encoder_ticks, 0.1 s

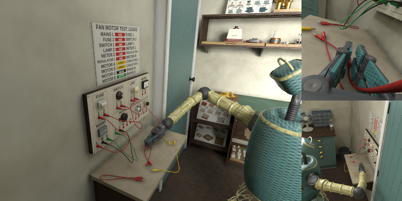R joints 104 55 62 112 -140 8 -130, 794 -80 828, 47 85 -23, 87 -48 0, 11. Torso joints 419. Base. Camera 617 921 1500, 15 -93 -34, -99 -17 2
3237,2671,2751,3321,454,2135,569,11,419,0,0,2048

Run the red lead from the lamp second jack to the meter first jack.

3257,2712,2787,3407,462,1955,606,0,421,0,0,2048
